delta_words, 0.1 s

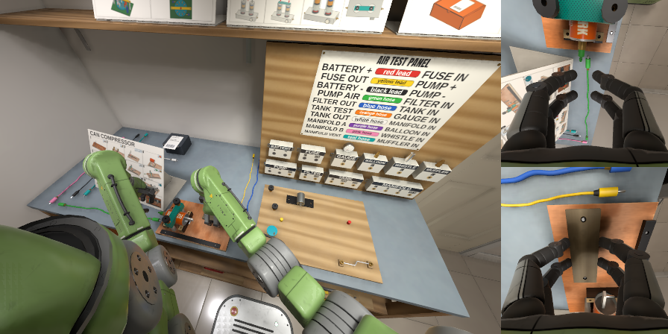R -137 689 339, 1 100 -1, -23 0 -97, 39, tips 18 -28 147, 18 27 147, -18 27 146, -18 -28 146. L -410 596 344, -7 99 10, -19 8 -98, 22, tips 19 19 147, 18 -19 147, -18 -19 147, -18 19 146. Base. Camera 744, 0 74 67, 100 0 0

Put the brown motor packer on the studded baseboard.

R down 7 close 15t500511497i500483495m500484495r500517495 L right 0 tipaway 0 open 1t500500500i500500500m500501500r500500500 B500500500
